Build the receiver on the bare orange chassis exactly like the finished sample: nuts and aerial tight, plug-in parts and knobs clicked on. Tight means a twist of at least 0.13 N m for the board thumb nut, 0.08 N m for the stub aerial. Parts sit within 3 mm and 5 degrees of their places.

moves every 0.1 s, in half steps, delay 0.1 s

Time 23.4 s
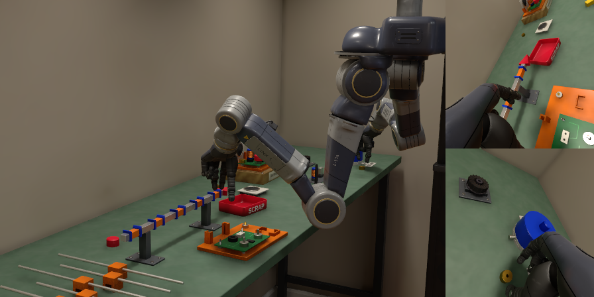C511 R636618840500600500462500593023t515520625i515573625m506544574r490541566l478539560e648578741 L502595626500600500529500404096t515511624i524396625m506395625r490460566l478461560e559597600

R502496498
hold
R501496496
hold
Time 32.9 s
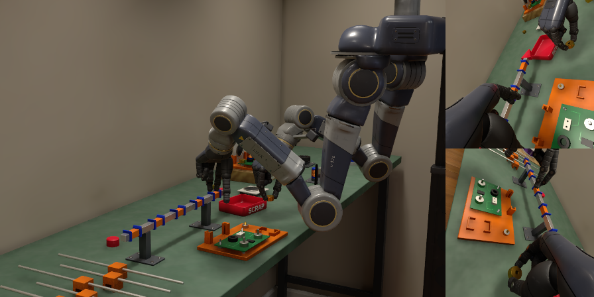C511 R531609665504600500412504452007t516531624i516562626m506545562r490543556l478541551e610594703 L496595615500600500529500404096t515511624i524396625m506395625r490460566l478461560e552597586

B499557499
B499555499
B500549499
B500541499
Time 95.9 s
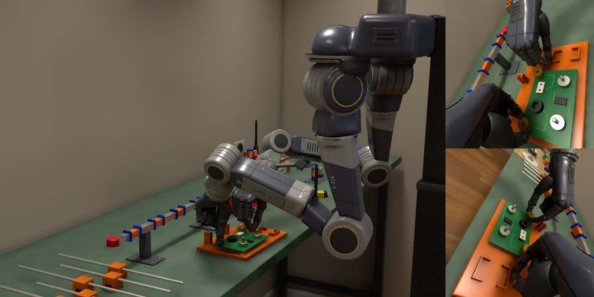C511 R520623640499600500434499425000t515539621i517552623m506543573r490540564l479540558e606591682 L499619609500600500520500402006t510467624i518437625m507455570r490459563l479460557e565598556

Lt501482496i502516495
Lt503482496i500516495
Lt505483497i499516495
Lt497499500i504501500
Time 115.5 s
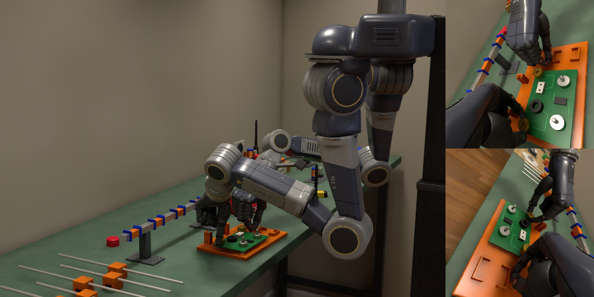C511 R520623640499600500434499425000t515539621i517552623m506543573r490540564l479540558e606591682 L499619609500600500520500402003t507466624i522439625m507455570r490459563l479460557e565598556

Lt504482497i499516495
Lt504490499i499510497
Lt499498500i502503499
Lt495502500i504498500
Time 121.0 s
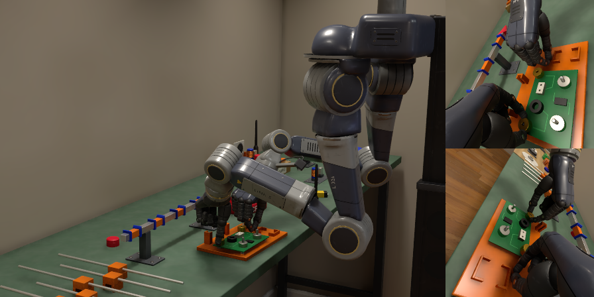C511 R520623640499600500434499425000t515539621i517552623m506543573r490540564l479540558e606591682 L499619609500600500520500402003t507466624i523439626m507456570r490459562l478460557e565598556

Lt496498500i504503500
Lt494501500i504499500
Lt494502499i504498499
Lt499504499i500496499
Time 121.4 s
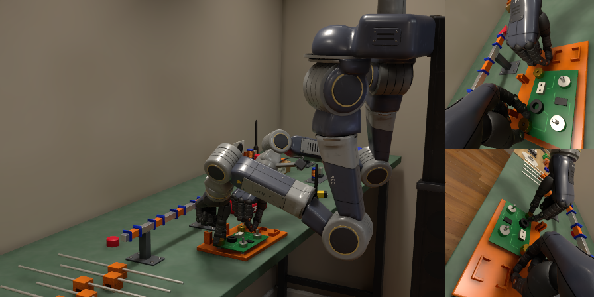C511 R520623640499600500434499425000t515539621i517552623m506543573r490540564l479540558e606591682 L499619609500600500520500402002t501465624i529440626m507456570r490459562l478460557e565598556

Lt506507500i494494500
Lt512508500i489493500
Lt513506500i487495500
Lt509500499i491501499
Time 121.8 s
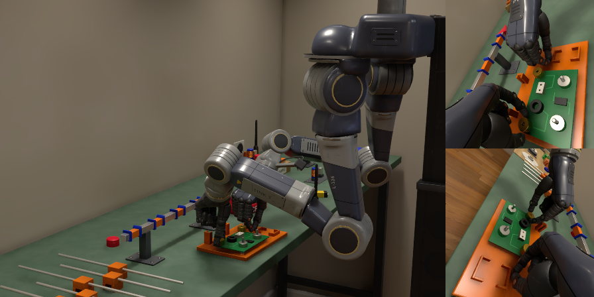C511 R520623640499600500434499425000t515539621i517552623m506543573r490540564l479540558e606591682 L499619609500600500520500402012t508472624i522434626m507456570r490459562l478460557e565598556

Lt505491498i497509498
Lt503484497i501516497
Lt498484497i502516496
Li502515496
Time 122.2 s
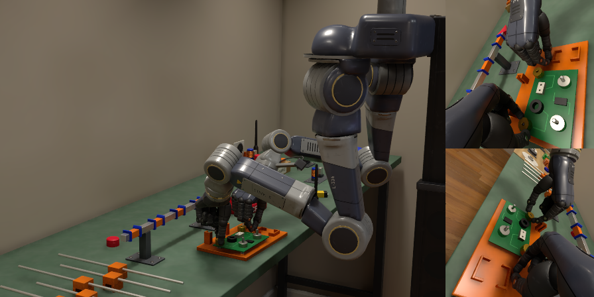C511 R520623640499600500434499425000t515539621i517552623m506543573r490540564l479540558e606591682 L499619609500600500520500402007t515468623i516437625m507456570r490459562l478460557e565598556

Li503515495
Lt499485496
Lt498484495i504516495
Lt498483496i504516495
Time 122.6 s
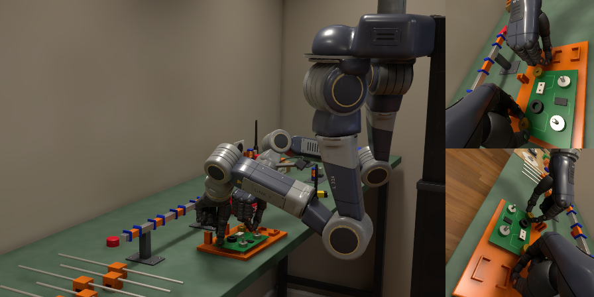C511 R520623640499600500434499425000t515539621i517552623m506543573r490540564l479540558e606591682 L499619609500600500520500402006t513468624i518437626m507456570r490459562l478460557e565598556

Li504517495
Lt498482496i502517495
Lt499482496i500517495
Lt501486498i498514496
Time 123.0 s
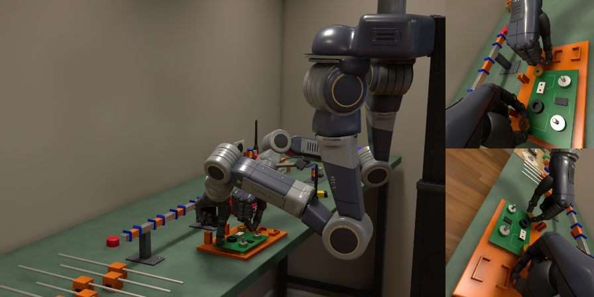C511 R520623640499600500434499425000t515539621i517552623m506543573r490540564l479540558e606591682 L499619609501600500520499402003t509466625i526441626m507456570r490459562l478460557e565598556

Lt499490498i499509497
Lt493497499i502501499
Lt491500499i505498500
Lt494502499i502496500
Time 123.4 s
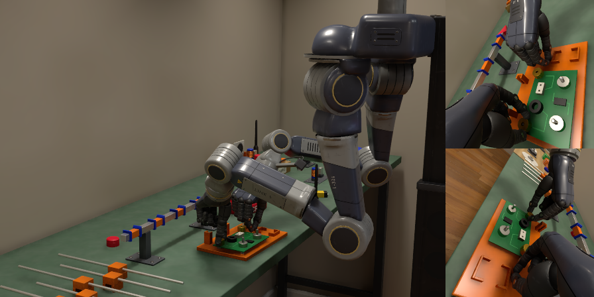C511 R520623640499600500434499425000t515539621i517552623m506543573r490540564l479540558e607591682 L499619609500600500520500402002t502465625i529441625m507456570r490459562l478460557e565598556

Lt502506499i496493500
Lt510507499i489493500
Lt513506499i487494500
Lt499499500i501501500
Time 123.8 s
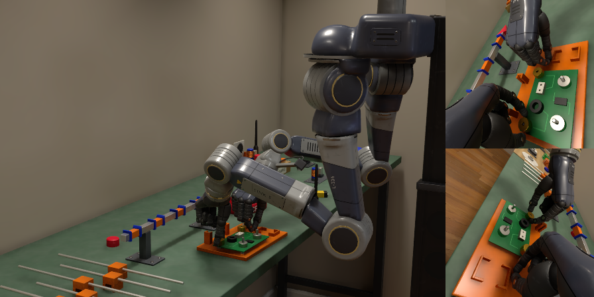C511 R520623640499600500434499425000t515539621i517552623m506543573r490540564l479540558e607591682 L499619609500600500520500402012t509471624i520433626m507456570r490459562l478460557e565598556

Lt503501501i498500500m500501503r500500502l500501501
Lt504502501i497500500m499501504r500501503l500500502
Lt507503500i493498500r500500502
L500500500500492500500r500500502l501500501
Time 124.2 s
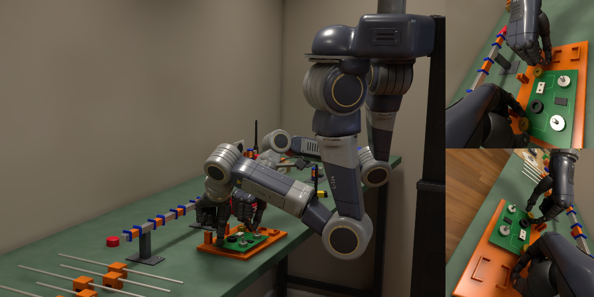C511 R520623640499600500434499425000t515539621i517552623m506543573r490540564l479540558e606591682 L499619609500600500520500402013t514473625i517433626m506457574r490460565l478460558e565598556

L500500500500478500500l501501501
L500500500500470500500
L500502500500470500500
L498502500500478500500
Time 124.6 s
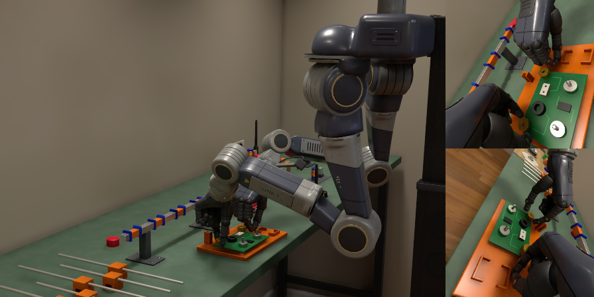C511 R520623640499600500434499425000t515539621i517552623m506543573r490540564l479540558e606591682 L499619609500600500539500408014t515474624i515432626m506457574r490460566l479461559e571597558

L498502500500490500500
hold
hold
Lt501495500i500506500
hold
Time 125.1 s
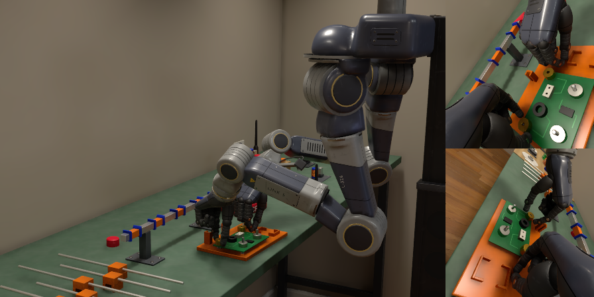C511 R520623640499600500434499425000t515539621i517552623m506543573r490540564l479540558e606591682 L499620609500600500543500410013t515473624i515433626m506457574r490460566l479461559e573597558

Lt500495500i500506500
Lt500498500i500505500
Lt501489497i502513496m500500499r500500499l500500499
Lt502477492i504524490m500500497r500500497l500500497
L500500498t504470487i506531485
Lm500500497r500500497l501499497
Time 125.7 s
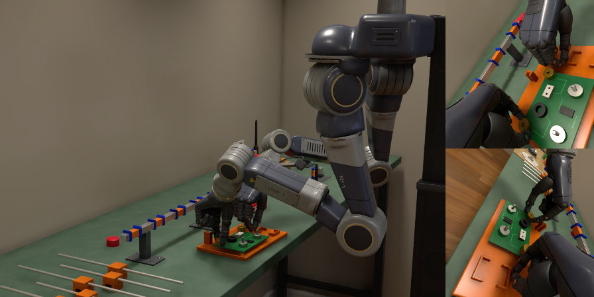C511 R520623640499600500434499425000t515539621i517552623m506543573r490540564l479540558e606591682 L499620609500600500543500410006t515469624i516439626m506456572r490460564l479461558e573597558

Lt503470487i506531485m500500497r500500497l501499498
Lm500500497l501499498
Lm500500497r500500497l500500498
hold
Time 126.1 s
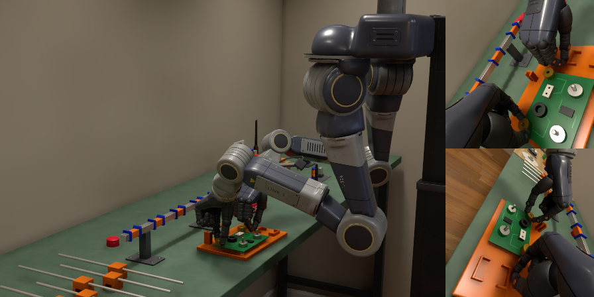C511 R520623640499600500434499425000t515539621i517552623m506543573r490540564l479540558e606591682 L499620609500600500543500410006t515468624i516439626m506456569r490460561l479460555e573597558

L500500500500506500500m500500497r500499497l500500498
L500500500500510500500
L500500498500512500500
L500500498500514500500m500500497r500499498l500499498
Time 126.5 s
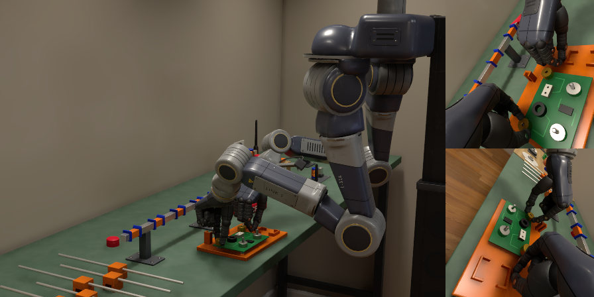C511 R520623640499600500434499425000t515539621i517552623m506543573r490540564l479540558e606591682 L499620609500600500537500407006t516468624i516438626m506456566r490459558l479460553e571597558

L500500500500514500500
L500500500500512500500
L500500500500512500500m500499499r499499499
L500500500500512498500
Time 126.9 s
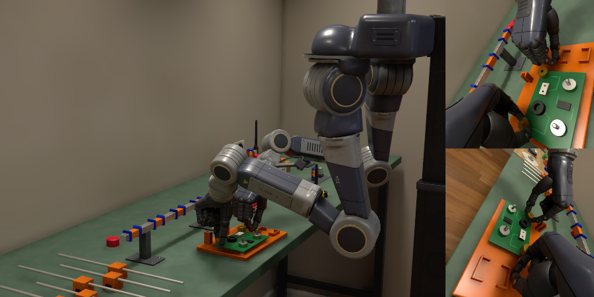C511 R520623640499600500434499425000t515539621i517552623m506543573r490540564l479540558e606591682 L499620609499600500528500404006t517468624i515439626m506456563r490458556l478459551e568598557

L500500500500508498500
hold
hold
L502500500500504500500
L502500500500506500500t499470487r500499500
